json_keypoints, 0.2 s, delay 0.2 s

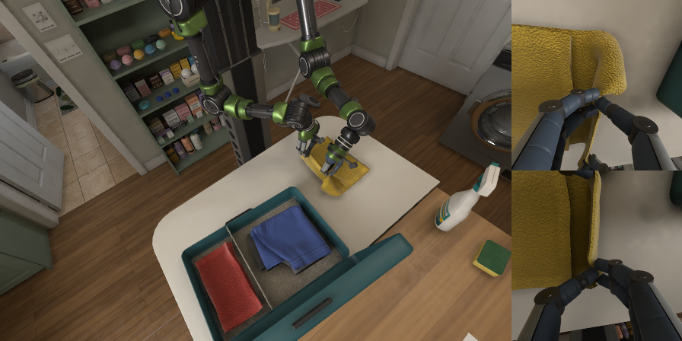R 409 -32 77, 7 -12 -99, 0 -99 12, 0, tips 0 -7 144, 12 5 147, -12 6 147. L 537 -37 69, -8 -16 -98, -3 -99 17, 0, tips 0 6 145, 12 -5 146, -12 -4 147. Base. Camera 872 -524 895, -53 27 -81, 60 79 -13
{"right": {"points": [400.7, -16.9, 196.2, 409.0, -21.8, 76.2, 408.9, -41.7, 78.7], "thumb": [0.0, -6.5, 144.4], "index": [11.5, 5.0, 146.7], "middle": [-11.5, 6.2, 147.1]}, "left": {"points": [546.7, -17.7, 187.0, 536.9, -47.1, 70.7, 537.6, -27.4, 67.3], "thumb": [0.0, 6.4, 145.0], "index": [11.5, -5.1, 145.8], "middle": [-11.5, -4.5, 146.9]}, "base": [0.0, 0.0, 0.000]}

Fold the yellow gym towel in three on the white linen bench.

{"right": {"points": [397.9, 19.3, 212.0, 405.3, 9.1, 92.2, 405.3, -10.7, 95.6], "thumb": [0.0, 24.8, 122.9], "index": [11.5, -21.6, 130.6], "middle": [-11.5, -21.6, 130.2]}, "left": {"points": [545.1, 13.5, 199.0, 535.4, -22.8, 84.6, 536.1, -3.1, 80.0], "thumb": [0.0, -26.1, 122.7], "index": [11.5, 20.4, 131.3], "middle": [-11.5, 23.0, 130.3]}}
